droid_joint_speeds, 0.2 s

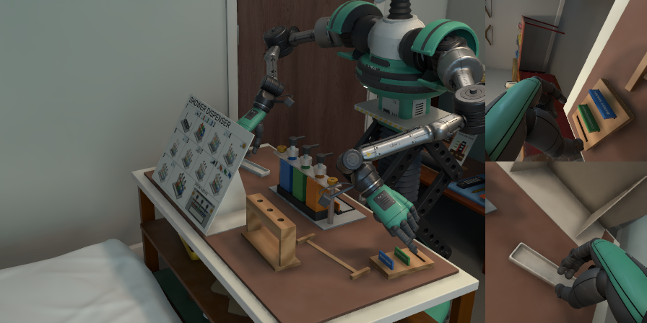R joints 65 63 -85 123 35 -58 61, 449 -165 878, 0 0 -100, 98 21 0, 14, tips 15 33 124, 24 61 125, 6 61 125, -10 40 66, -22 39 60. L joints 74 62 -86 78 51 -109 89, 415 517 898, -53 5 -85, -9 -100 0, 43, tips 15 -7 124, 15 -86 125, 6 -43 74, -10 -40 66, -21 -39 60. Torso joints 298. Base. Camera 1292 1424 1627, -42 -82 -40, -89 46 -1

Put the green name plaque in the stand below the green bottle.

[0.00, -0.01, 0.00, -0.01, 0.00, 0.00, 0.00, 0.86, 0.000, 0.000, 0.000, 0.000, 0.000, 0.000, 0.000, 0.000, 0.000, 0.000, 0.000, 0.000, 0.000, 0.000, 0.000, 0.00, -0.01, 0.00, -0.02, 0.00, 0.00, -0.01, 0.55, 0.000, 0.000, 0.000, 0.000, 0.000, 0.000, 0.000, 0.000, 0.000, 0.000, 0.000, 0.000, 0.000, 0.000, 0.000, 0.000, 0.000, 0.000, 0.00]
